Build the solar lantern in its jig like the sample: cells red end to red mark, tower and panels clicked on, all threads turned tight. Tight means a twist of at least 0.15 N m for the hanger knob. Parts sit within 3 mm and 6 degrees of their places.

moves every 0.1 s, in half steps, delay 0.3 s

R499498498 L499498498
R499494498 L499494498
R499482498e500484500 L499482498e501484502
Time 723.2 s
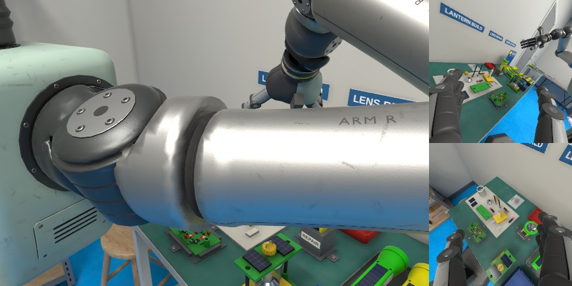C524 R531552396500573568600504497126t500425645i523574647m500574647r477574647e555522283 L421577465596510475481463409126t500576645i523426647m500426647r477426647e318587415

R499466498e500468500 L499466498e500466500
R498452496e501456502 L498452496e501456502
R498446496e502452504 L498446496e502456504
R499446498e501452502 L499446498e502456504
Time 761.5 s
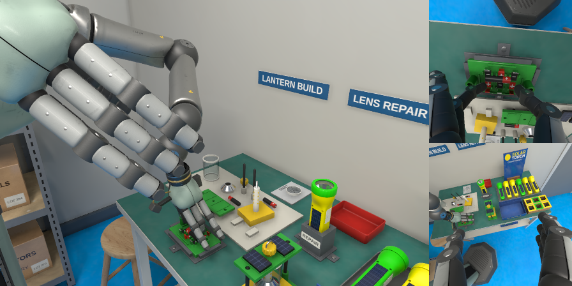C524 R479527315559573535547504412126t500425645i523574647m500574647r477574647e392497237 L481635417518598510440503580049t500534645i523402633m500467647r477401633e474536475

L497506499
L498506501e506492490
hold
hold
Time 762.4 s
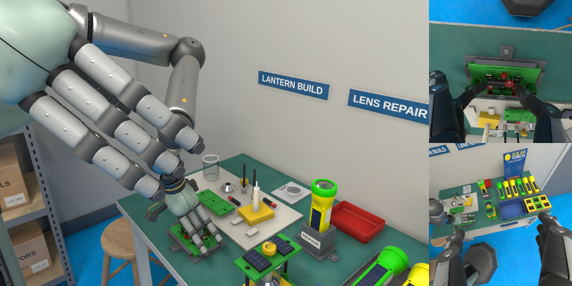C524 R479527315559573535547504412126t500425645i523574647m500574647r477574647e392497237 L480637416523596514441502580049t500535645i523402633m500467647r477401633e478534469

L497500504i500496497
hold
hold
Li500499499
hold
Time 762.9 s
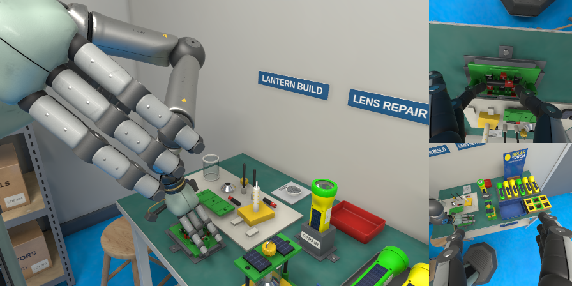C524 R479527315559573535547504412126t500425645i523574647m500574647r477574647e392497237 L480637416522596514441502580049t500535645i523399630m500467647r477401633e477534469

L500500500
L500504500e505494491
L498506501e506490490
L497506504e506488490
L498506505e504492494
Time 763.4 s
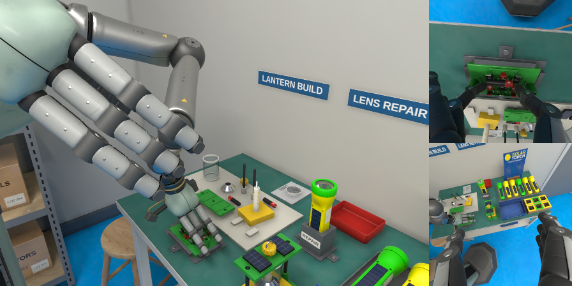C524 R479527315559573535547504412126t500425645i523574647m500574647r477574647e392497237 L480637416522596514441502580049t500535645i523398629m500467647r477401633e478533468

L496502506
L494502505
L496502504
L496502504
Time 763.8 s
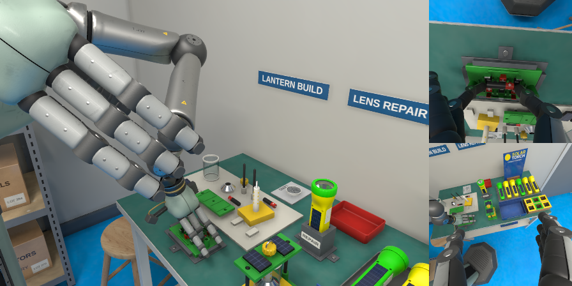C524 R479527315559573535547504412126t500425645i523574647m500574647r477574647e392497237 L480639416523596514441502580050t500535645i523398629m500467647r477401633e479532467

L497502504
L499504503
Lt500501500
hold
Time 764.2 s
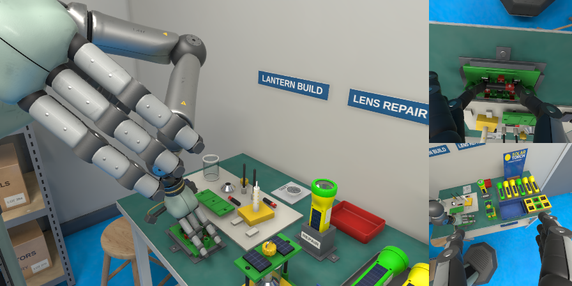C524 R479527315559573535547504412126t500425645i523574647m500574647r477574647e392497237 L480639417522596514441502580049t500534645i523398629m500467647r477401633e478532468

hold
L500500504491500509500t500501500
L501498506483500520500
L503498505478500524500
L503498505479500521500
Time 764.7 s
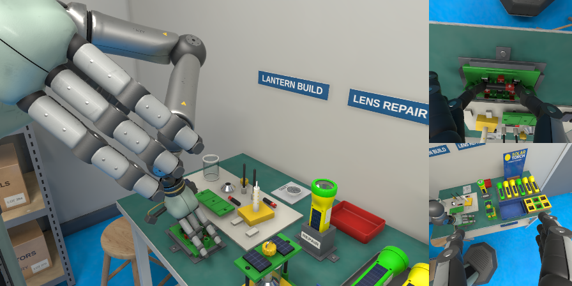C524 R479527315559573535547504412126t500425645i523574647m500574647r477574647e392497237 L480639417521597514441502581049t500534645i523398629m500467647r477401633e478531470

L501500502487500513500t500501500
L500502500495500507500
hold
hold
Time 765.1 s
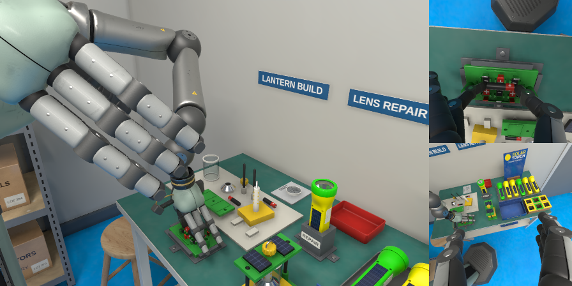C524 R479527315559573535547504412126t500425645i523574647m500574647r477574647e392497237 L480639418506600500440503580050t500535645i523398629m500467647r477401633e473529481

Lt500499500
hold
Lm500502499
L498500501499498498500t500495500m500505499
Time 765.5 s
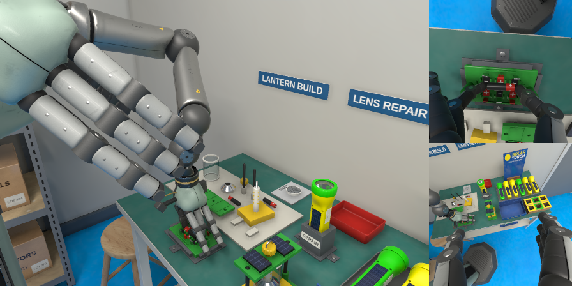C524 R479527315559573535547504412126t500425645i523574647m500574647r477574647e392497237 L480639417503600499440502580050t500536645i523398629m500467647r477401633e473529481

L497500499499496498500m500505500
Lt500499500m500501500
L497500499500498500500t500498499i500501501m500504499r500497497
Lt500495499i500506505m500509498r500501500
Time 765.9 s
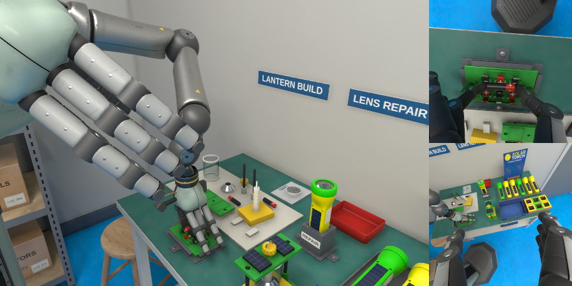C524 R479527315559573535547504412126t500425645i523574647m500574647r477574647e392497237 L480639418504600499439503580048t500535645i523398629m500469646r477401633e473529481

Lm500508498r500503502
Li500506505m500508499r500504503
L496488502499504498500t500494500i500506505
L496476502499510498500i500506505r500501500
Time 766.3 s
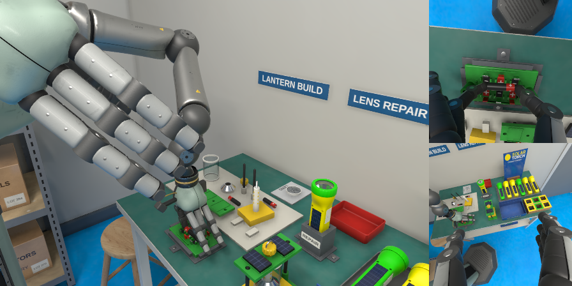C524 R479527315559573535547504412126t500425645i523574647m500574647r477574647e392497237 L480639417503600499438503579046t500534645i523400632m500470646r477404635e473530481

L498474501502526495500t500494499i500506504
L500480500505544491500i500503502e510480488
L502486499506554490500
L504486498505558488500i500503502r500496497
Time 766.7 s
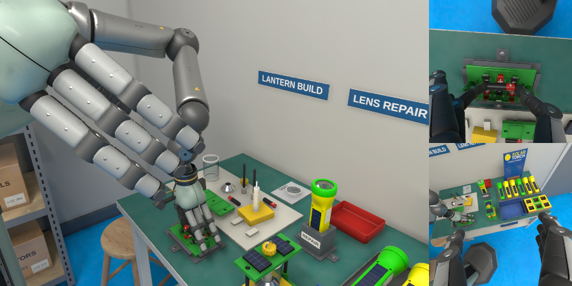C524 R479527315559573535547504412126t500425645i523574647m500574647r477574647e392497237 L480636417505600499443504582046t500534645i523407637m500470647r477411640e473527482

L503490496503558487500
L504490498500560487500
L504492498498560487500
L505492497498560487500e489486523
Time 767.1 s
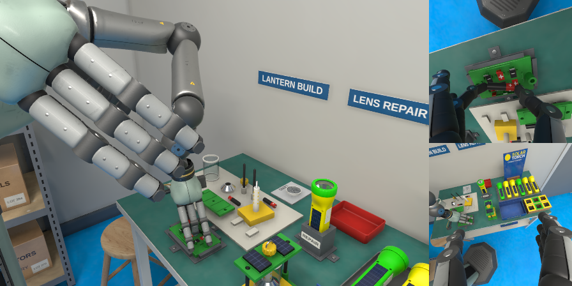C524 R479527315559573535547504412126t500425645i523574647m500574647r477574647e392497237 L481633417512599500481503598046t500534645i523410639m500470647r477413641e474524481

L507494496496560488500e485486528
L507494496495560489500e477490536
L507496496494560487500e474494537
L509500496492560488500e475494535
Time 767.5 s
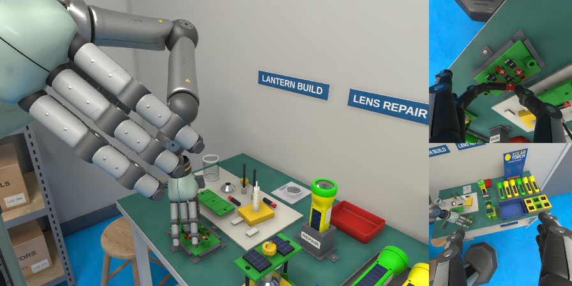C524 R479527315559573535547504412126t500425645i523574647m500574647r477574647e392497237 L482632416520598492526503596046t500534645i523412641m500470647r477413642e471522486

L506504499493554490500
L504508500494546492500
L500514500493532495500e478516522
L500514500496520497500e483522515
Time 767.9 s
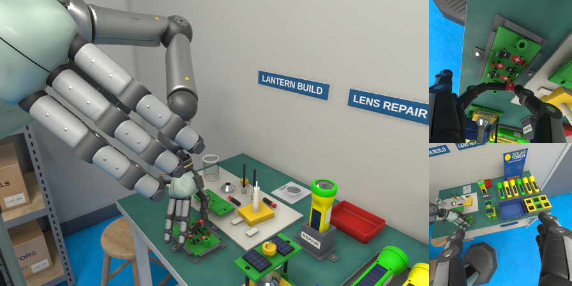C524 R479527315559573535547504412126t500425645i523574647m500574647r477574647e392497237 L484632414521595478565503576046t500534645i523412641m500470647r477413642e466521494

L498508501499510498500
hold
L498500501
hold
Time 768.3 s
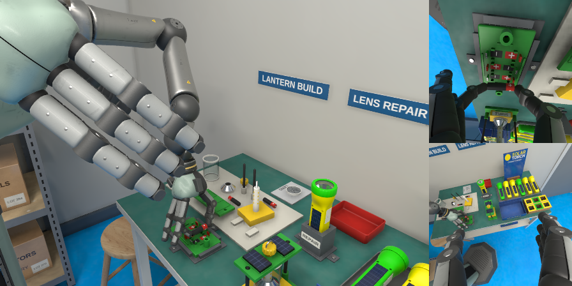C524 R479527315559573535547504412126t500425645i523574647m500574647r477574647e392497237 L485634414518594471580503560046t500534645i523412641m500470647r477413642e463524497

hold
L496500497501504497500
L496502496503506496500
L496506497
L500508500
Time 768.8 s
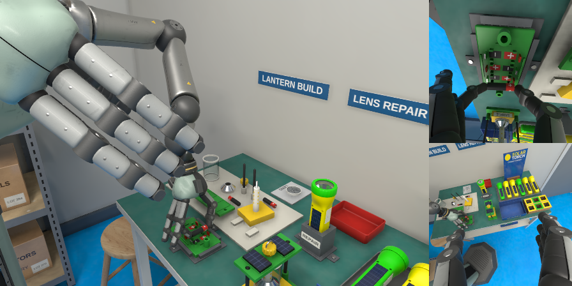C524 R479527315559573535547504412126t500425645i523574647m500574647r477574647e392497237 L485635414519594471581502559046t500534645i523412641m500470647r477413642e463524497

L500506500
L498504501
hold
hold
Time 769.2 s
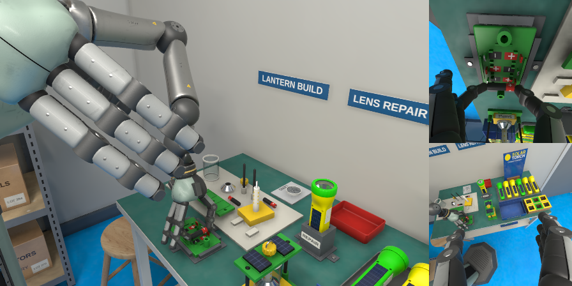C524 R479527315559573535547504412126t500425645i523574647m500574647r477574647e392497237 L485636413519594472582501557046t500533645i523412641m500470647r477413642e464525496

hold
hold
hold
L500498500
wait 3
Lt500498500m500504499r500498499
Lt500499500m500501500r500499500
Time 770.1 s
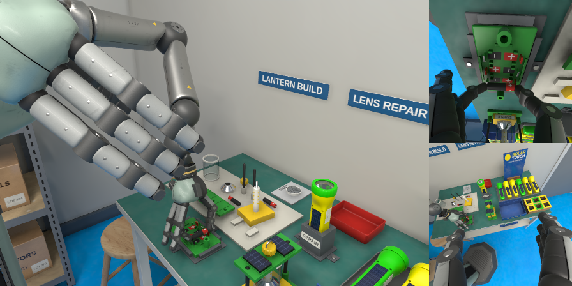C524 R479527315559573535547504412126t500425645i523574647m500574647r477574647e392497237 L485637413519594472582501557046t500534645i523412641m500470647r477413642e464525496

Lt500501500m500499500
hold
Lt500501500m500499500r500501500
Lt500502500i500499499m500498500r500500501
Lt500504500i500493495m500495500r500492495
Lt500503500i500490493m500496500r500489492
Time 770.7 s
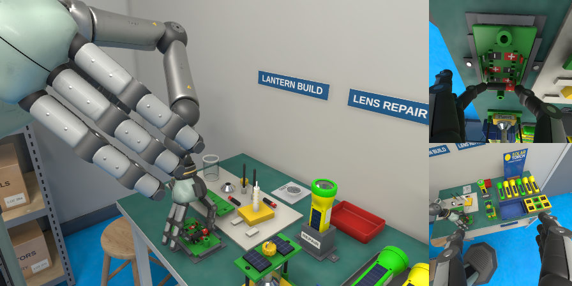C524 R479527315559573535547504412126t500425645i523574647m500574647r477574647e392497237 L485637413519594472582501557048t500535645i523412641m500468647r477413641e464525496

Li500489492r500490492
Li500491493r500493495
Lr500494496
hold
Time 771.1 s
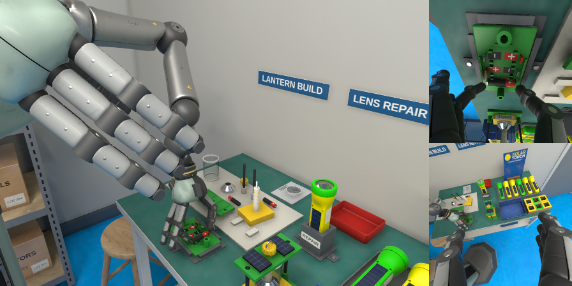C524 R479527315559573535547504412126t500425645i523574647m500574647r477574647e392497237 L485637413519594472582501557054t500537645i523405636m500465647r477408638e464525496

Li500498498r500496496
hold
Lr500496497
L498488501i500498498m500499500
L499470503502498499500i500497497
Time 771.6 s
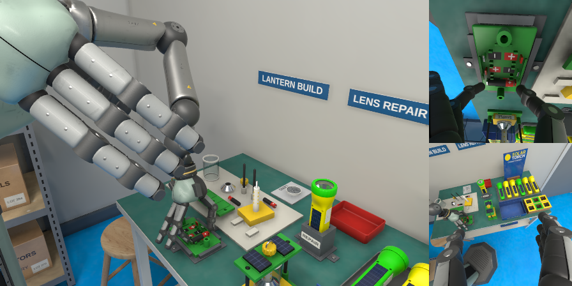C524 R479527315559573535547504412126t500425645i523574647m500574647r477574647e392497237 L485637413519594472582501557055t500537645i523399631m500464647r477403634e464525496

L512450512503490501500r500496496
L533436526504478504500r500496496
L555430540509468509500
L568432551512458512500e514448493
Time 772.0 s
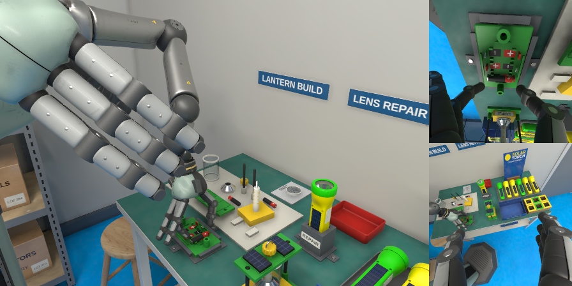C524 R479527315559573535547504412126t500425645i523574647m500574647r477574647e392497237 L486631414520594473580500560056t500537645i523400631m500464647r477401632e463522497

L578436558512450514500e517448485
L581438560512446514500e518458482
L582440562511442517500
L582446562510438520500
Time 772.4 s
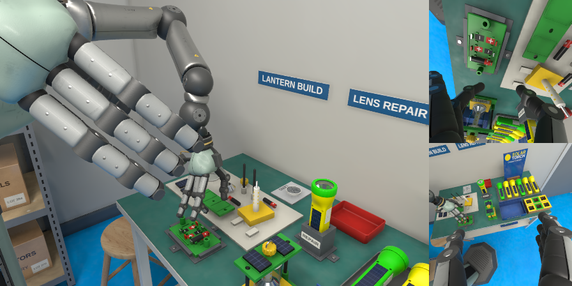C524 R479527315559573535547504412126t500425645i523574647m500574647r477574647e392497237 L500616425518597485559501581056t500537645i523400631m500464647r477401633e464511497

L585456563508438521500
L587474564503438521500
L585502563501440520500
L578540559499442521500e548526430
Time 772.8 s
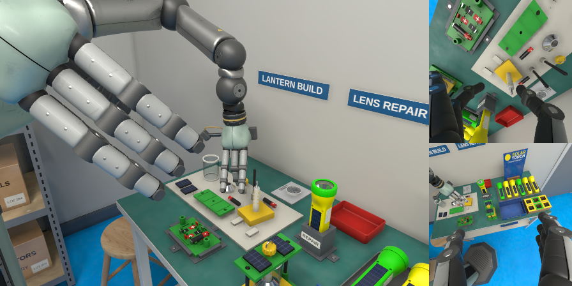C524 R479527315559573535547504412126t500425645i523574647m500574647r477574647e392497237 L519605439508600498517501599056t500537645i523400631m500464647r477401633e469506492

L562574549498444519500e546544417
L544596534498448514500e539568416
L525602523496456511500
L513596513495464509500
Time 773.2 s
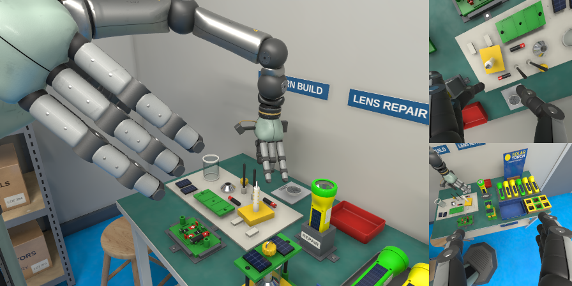C524 R479527315559573535547504412126t500425645i523574647m500574647r477574647e392497237 L535612451492600496472501596056t500538645i523400631m500464647r477401633e477511478

L504578507497476504500
L499558503498486501500
L497534504
L498512501
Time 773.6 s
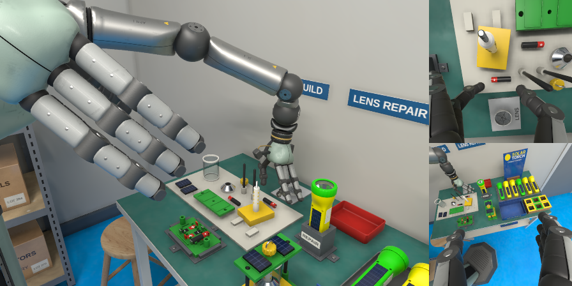C524 R479527315559573535547504412126t500425645i523574647m500574647r477574647e392497237 L539633454486599491447501585056t500538645i523400631m500464647r477401633e481528462

hold
hold
hold
hold
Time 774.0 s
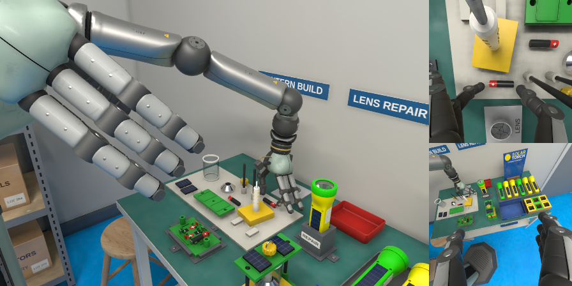C524 R479527315559573535547504412126t500425645i523574647m500574647r477574647e392497237 L539637454486599490445501584056t500538645i523400631m500464647r477401633e481532457

hold
L494496501
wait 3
L494502501500496500500
L492506502500492500500
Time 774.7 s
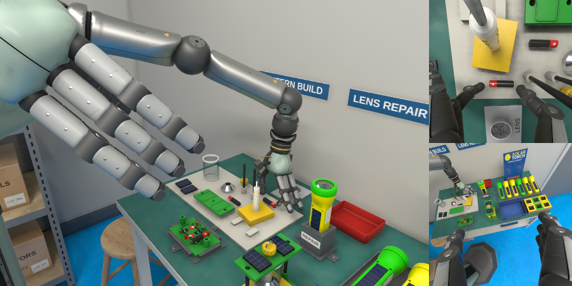C524 R479527315559573535547504412126t500425645i523574647m500574647r477574647e392497237 L539637454487599490445501584056t500538645i523400631m500464647r477401633e481532458

L492510502
L494512501500498500500
L496512500
L496508500
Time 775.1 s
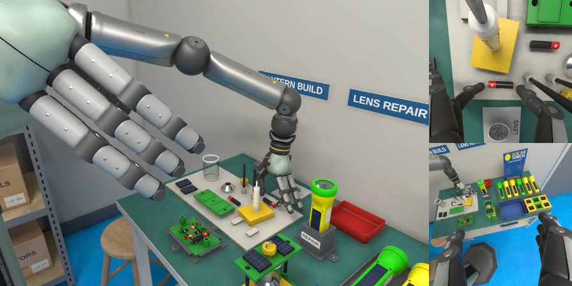C524 R479527315559573535547504412126t500425645i523574647m500574647r477574647e392497237 L539639454487599489442501582056t500538645i523400631m500464647r477401633e481533459

L496504500
L496502500
hold
L494500501
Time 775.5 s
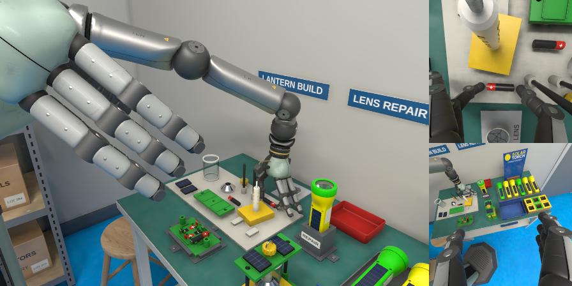C524 R479527315559573535547504412126t500425645i523574647m500574647r477574647e392497237 L539641454487599489442501582056t500538645i523400631m500464647r477401633e481535456

Lt500501500
hold
Lt500499500i500498498m500502500
Lt500495500m500505500
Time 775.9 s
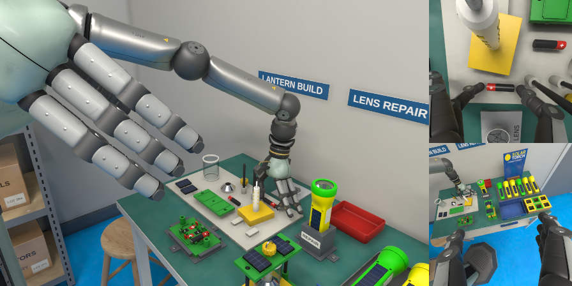C524 R479527315559573535547504412126t500425645i523574647m500574647r477574647e392497237 L539641454487599490442501582056t500538645i523400631m500464647r477401633e481535456

hold
Lm500505500
Lt500495500m500505500
Lt500495500m500505500
Lt500495500m500505500
Lt500499500m500501500
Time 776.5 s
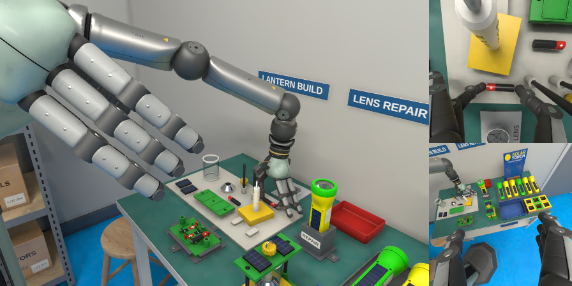C524 R479527315559573535547504412126t500425645i523574647m500574647r477574647e392497237 L538641454487599490442501581050t500535645i523401632m500467647r477401633e481535456

Lt500496499i500498498m500506498r500497497
Lt500494499i500501501m500510498r500501500
Li500504503m500509498r500503502
Li500505504r500504503
Lt500494499i500505504
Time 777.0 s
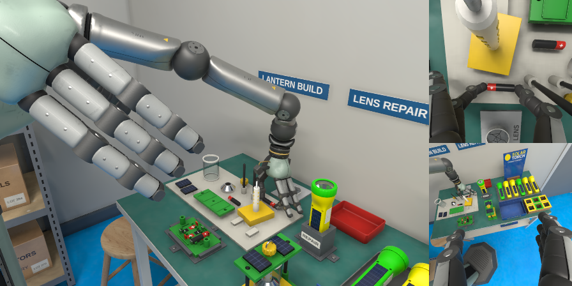C524 R479527315559573535547504412126t500425645i523574647m500574647r477574647e392497237 L538641454487599490442501581046t500534645i523401633m500469646r477403634e481535456

Li500505504r500501500
Li500503502
L496498500
L496482500
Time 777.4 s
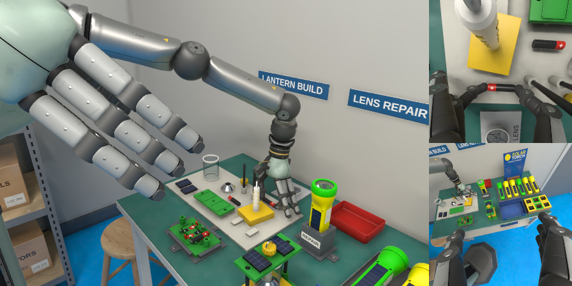C524 R479527315559573535547504412126t500425645i523574647m500574647r477574647e392497237 L538641454487599490442500581046t500534645i523407637m500470646r477410639e481535456

L497458499500506500500
L496428500500516500500
L487408497500526500500
L479394493500538500500
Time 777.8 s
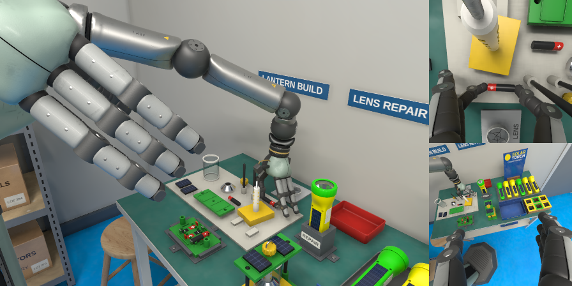C524 R479527315559573535547504412126t500425645i523574647m500574647r477574647e392497237 L539637454486599490444501583046t500534645i523412641m500470646r477413641e481532459

L470394484498546501500e494418538
L452402470498554501500e491420540
L433424459501558502500e488426535
L414458449501562502500e487446524
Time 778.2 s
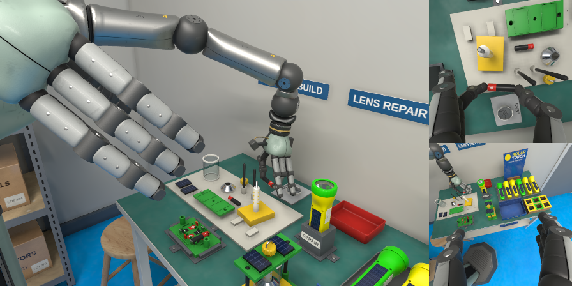C524 R479527315559573535547504412126t500425645i523574647m500574647r477574647e392497237 L535616452485599494467501595046t500534645i523412641m500470646r477413642e480515472

L404490441499562503500e492472511
L401520440499564503500
L407538443500562500500
L410548444500560500500
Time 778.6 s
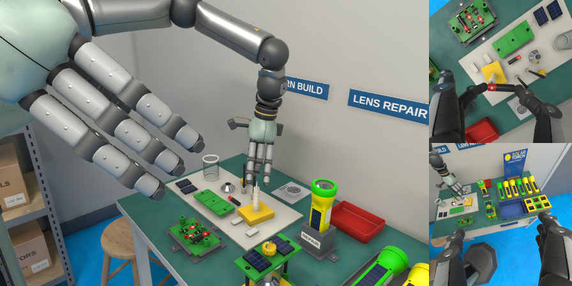C524 R478527315559573535547504412126t500425645i523574647m500574647r477574647e392497237 L518607441483599501512501599046t500534645i523412641m500470646r477413642e477503479

L410552444498558501500
L413554445499554503500
L416556448498548501500
L427558456500540500500
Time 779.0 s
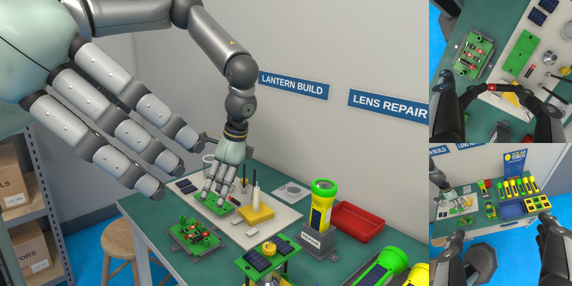C524 R479527315559573535547504412126t500425645i523574647m500574647r477574647e392497237 L499616429486599509555500584046t500534645i523412641m500470646r477413642e478506476

L440558465500530500500
L465548479498520501500
L483538493498510501500
L494522501
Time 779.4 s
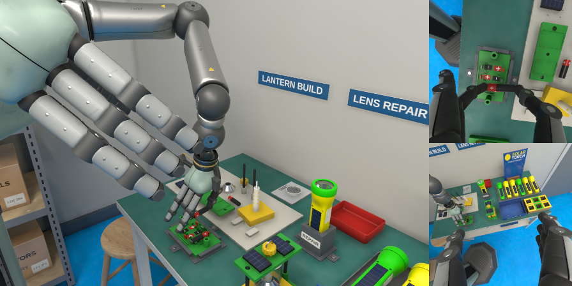C524 R479527315559573535547504412126t500425645i523574647m500574647r477574647e392497237 L483629419489598514578500563046t500534645i523412641m500470646r477413642e482514467

hold
hold
hold
hold
